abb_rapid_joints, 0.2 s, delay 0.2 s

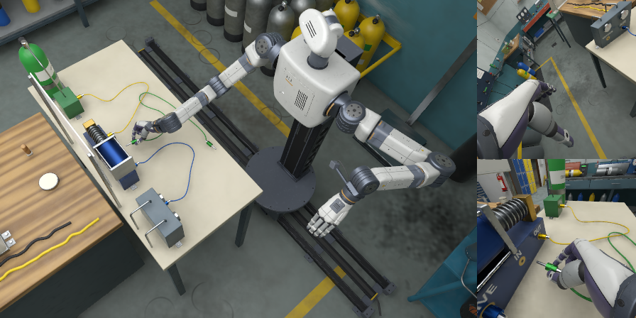R joints 27 24 -18 83 -16 -78 117, 675 -396 54, 64 1 -77, 0 -100 -1, 4, tips 19 34 124, 15 61 125, 7 45 62, -10 43 55, -22 42 51. L joints 82 103 -61 128 87 -72 28, 400 419 318, 0 0 -100, -100 0 0, 96, tips 15 12 123, 21 -106 124, 4 -106 125, -13 -107 122, -28 -104 102. Torso joints 758. Base. Camera 965 511 1567, -34 -32 -88, -76 65 6
T_ROB_R: MoveAbsJ [27.1,23.7,-17.5,83.4,-16.2,-78.0,116.5], vmax, fine, tool0;
T_ROB_R: g_MoveTo 4.2;
T_ROB_R: Set_thumb [19.2,34.0,124.4];
T_ROB_R: Set_index [15.4,61.5,125.3];
T_ROB_R: Set_middle [6.7,45.1,62.3];
T_ROB_R: Set_ring [-9.9,43.4,55.4];
T_ROB_R: Set_little [-21.8,41.6,50.9];
T_ROB_L: MoveAbsJ [81.6,102.8,-61.3,128.1,87.3,-71.8,28.3], vmax, fine, tool0;
T_ROB_L: g_MoveTo 96.0;
T_ROB_L: Set_thumb [15.0,12.0,123.1];
T_ROB_L: Set_index [21.1,-105.7,124.2];
T_ROB_L: Set_middle [4.0,-106.2,125.3];
T_ROB_L: Set_ring [-12.5,-106.9,121.5];
T_ROB_L: Set_little [-28.1,-104.4,102.2];
Set_torso [758.2];
Set_base [0.0,0.0,0.0];

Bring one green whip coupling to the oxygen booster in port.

T_ROB_R: MoveAbsJ [30.0,22.8,-18.9,79.3,-16.3,-76.9,117.1], vmax, fine, tool0;
T_ROB_R: g_MoveTo 0.0;
T_ROB_R: Set_thumb [18.5,45.9,120.3];
T_ROB_R: Set_index [17.4,49.3,121.2];
T_ROB_R: Set_middle [6.7,45.2,63.1];
T_ROB_R: Set_ring [-10.1,43.7,55.2];
T_ROB_R: Set_little [-21.4,41.6,50.9];
T_ROB_L: MoveAbsJ [81.6,102.7,-61.3,128.0,87.3,-71.9,28.3], vmax, fine, tool0;
Set_base [0.0,0.1,0.0];
